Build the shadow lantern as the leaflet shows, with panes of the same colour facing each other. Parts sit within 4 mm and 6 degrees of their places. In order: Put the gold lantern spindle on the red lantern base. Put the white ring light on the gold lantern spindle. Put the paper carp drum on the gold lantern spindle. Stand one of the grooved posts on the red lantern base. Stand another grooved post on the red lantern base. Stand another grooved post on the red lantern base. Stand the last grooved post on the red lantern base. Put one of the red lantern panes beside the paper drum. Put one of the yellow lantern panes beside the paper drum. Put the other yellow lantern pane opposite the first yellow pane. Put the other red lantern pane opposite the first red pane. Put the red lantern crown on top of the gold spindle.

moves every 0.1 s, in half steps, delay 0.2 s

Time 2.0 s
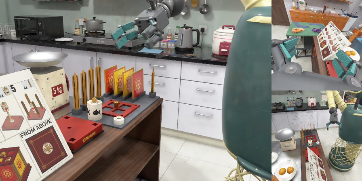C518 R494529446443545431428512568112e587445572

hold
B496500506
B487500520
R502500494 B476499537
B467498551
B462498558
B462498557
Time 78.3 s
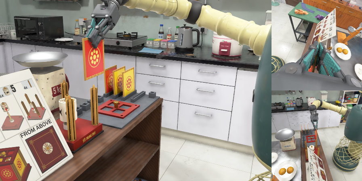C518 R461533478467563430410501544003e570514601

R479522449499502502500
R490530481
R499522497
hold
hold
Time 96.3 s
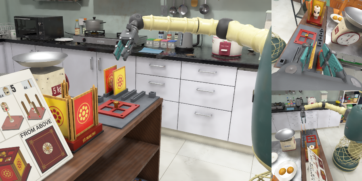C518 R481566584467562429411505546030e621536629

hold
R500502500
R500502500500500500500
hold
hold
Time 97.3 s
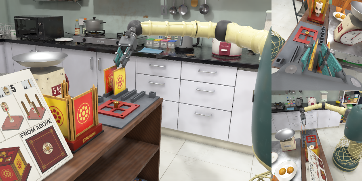C518 R480575582468563429410505544022e619539629

R496530483
R497516490
hold
hold
R501498498500500500478
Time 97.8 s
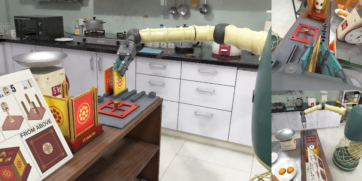C518 R478584578468563429410505544022e617542629

hold
hold
hold
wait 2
R498468499
R496438494500502500500
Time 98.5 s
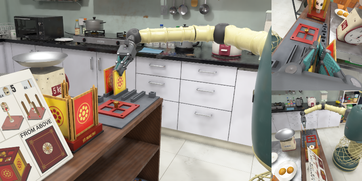C518 R479584578468563429410505544003e617542629

R495428468502514501500
R493438441502524501500
R492450426502532501500
R492462420500536500500
R494468416500538500500
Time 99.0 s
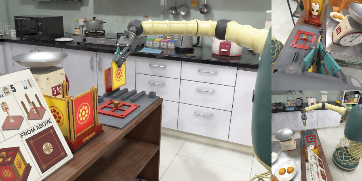C518 R477570572461563433415504553003e619536629

R492468415502538501500
R491468419502536501500
R489468423502536501500
R489470429502534501500e474416473
R486470430502532501500
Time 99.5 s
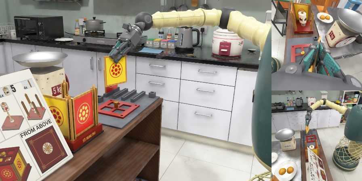C518 R475561549441564451438503579003e619520627

R483474433500532500500
R481472433500532500500e448446463
R477470431502534501500e437462463
R471470431502536501500
R466468427500538500500
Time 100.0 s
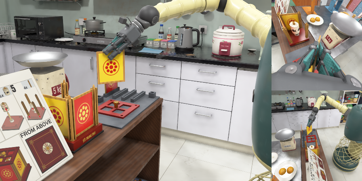C518 R471553531428564472465502594003e609499617

R465466424500540500500
R462468427502538501500
R457468430502538501500
R454468431502538501500
R455468429502538501500
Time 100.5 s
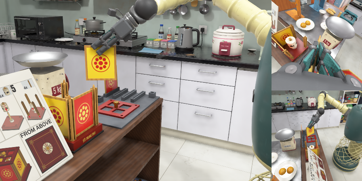C518 R462544511423564499499501600003e587485599

R457468430502538501500
R460470433502538501500e426468388
R463478441502534501500
R475504460500522500500
R488522482500510500500
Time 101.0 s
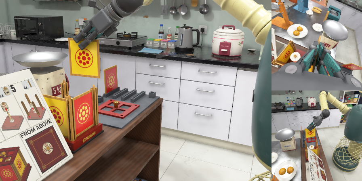C518 R450536493427563527534500594003e565473570

R496518499
hold
hold
hold
R500504500
